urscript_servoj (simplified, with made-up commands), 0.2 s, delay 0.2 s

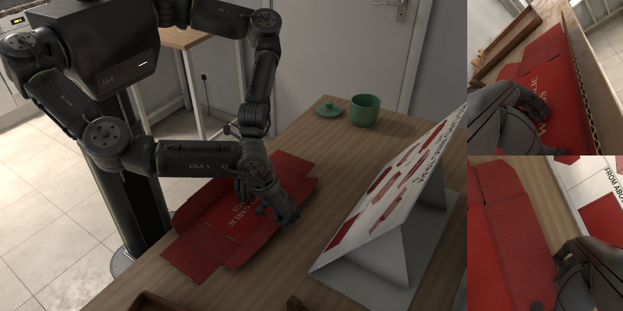R joints 64 7 -75 50 59 -63 12, 608 -20 24, -26 -16 -95, 82 49 -30, 29, tips 13 11 90, 13 69 92, 5 36 62, -8 34 55, -18 33 50. L joints 74 33 -109 96 71 -27 2, 475 33 15, 0 0 -100, -39 92 0, 44, tips 13 -11 105, 18 -68 106, 4 -67 105, -10 -68 102, -23 -69 92. Torso joints 798. Base. Camera 956 -490 682, -55 57 -61, 77 63 -10
right: servoj([1.1084, 0.1237, -1.3075, 0.8703, 1.0215, -1.0926, 0.2069])
right: rq_move(163)
right: set_thumb([0.013, 0.011, 0.090])
right: set_index([0.013, 0.069, 0.092])
right: set_middle([0.005, 0.036, 0.062])
right: set_ring([-0.008, 0.034, 0.055])
right: set_little([-0.018, 0.033, 0.050])
left: servoj([1.2986, 0.5834, -1.9094, 1.6676, 1.2417, -0.4721, 0.0426])
left: rq_move(114)
left: set_thumb([0.013, -0.011, 0.105])
left: set_index([0.018, -0.068, 0.106])
left: set_middle([0.004, -0.067, 0.105])
left: set_ring([-0.010, -0.068, 0.102])
left: set_little([-0.023, -0.069, 0.092])
set_torso([0.798])
set_base([0.000, 0.000, 0.0000])

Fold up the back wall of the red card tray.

right: servoj([1.1076, 0.2374, -1.3068, 1.1489, 0.9891, -1.1987, 0.3525])
right: rq_move(166)
right: set_index([0.013, 0.067, 0.091])
left: servoj([1.2771, 0.5711, -1.9188, 1.6369, 1.2375, -0.4565, 0.0316])
left: rq_move(119)
left: set_thumb([0.013, -0.016, 0.104])
left: set_index([0.017, -0.072, 0.106])
left: set_middle([0.003, -0.070, 0.106])
set_torso([0.797])
